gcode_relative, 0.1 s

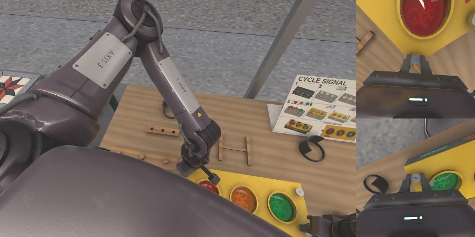R 279 -372 108, 0 0 -100, -5 100 0, 25. L 276 59 108, 0 0 -100, -92 40 0, 25. Base. Camera 115 29 742, 47 25 -85, 47 -88 0

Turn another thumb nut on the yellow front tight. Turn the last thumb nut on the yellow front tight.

T1 G91 G1 X-0.6 Y-0.5 Z-0.1 A-0.1 B0.1 C-5.9 S19.2
T2 G91 G1 X0.0 Y0.0 Z0.0 A0.0 B0.0 C-5.9 S19.2
